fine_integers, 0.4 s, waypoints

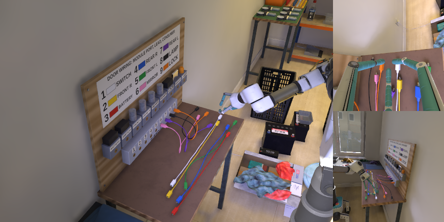R 473 -532 71, 51 -47 -72, -53 49 -69, 23, tips 0 -18 200, 15 9 200, -15 9 199. Base. Camera 268 869 1025, 29 -76 -58, -93 -36 0
47286,-53179,7098,-10661,24364,-9813,2285,0,-1821,19997,1509,916,19961,-1509,909,19939,0,0,0

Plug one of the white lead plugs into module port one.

46448,-52595,7199,-4408,27788,-11113,2289,0,-1816,20000,1481,988,19971,-1525,900,19998,5,7,0
